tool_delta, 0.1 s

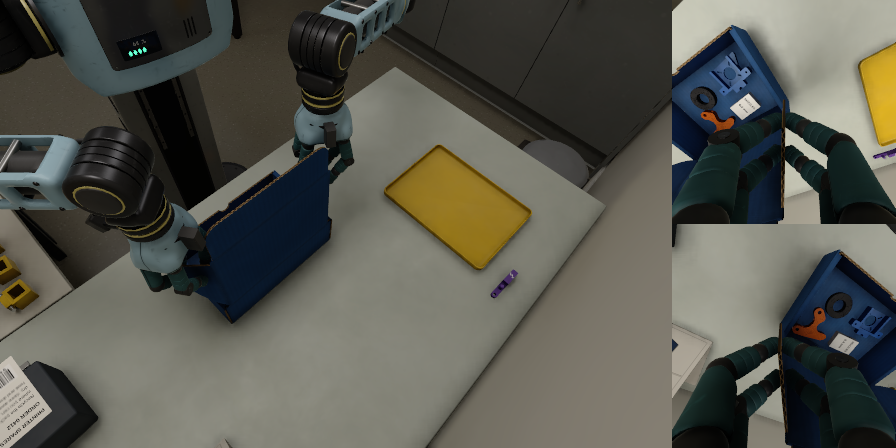R -173 554 242, 12 99 -3, 21 1 98, 0, tips 19 -9 130, 19 4 129, -19 6 131, -19 -6 130. L 11 553 433, 3 99 -12, 97 0 26, 0, tips 19 6 131, 19 -7 130, -19 -7 132, -19 6 130. Base. Camera 739, 5 86 51, 100 -6 0

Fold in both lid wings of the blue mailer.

R498507500502498520500t500520489i500475482m500469479r500528481 L499493501498499479500t500479488i500527482m500532478r500473482 B500500500
